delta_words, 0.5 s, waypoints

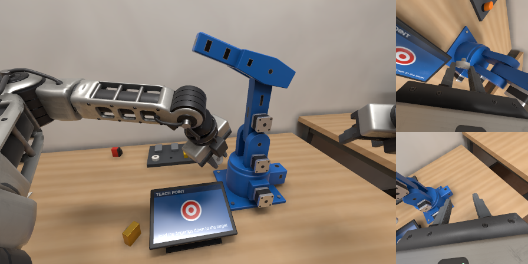R 340 170 325, 20 66 72, 97 -2 -25, 49. L 55 266 400, 34 83 45, 65 -55 52, 30. Base. Head 35 25. Camera 442, 0 42 91, 100 0 0

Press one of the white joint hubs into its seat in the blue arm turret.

R right 0 tipaway 0 L right 118 up 23 near 6 tipaway 20 cw 13 tipleft 12 close 10 B500500500
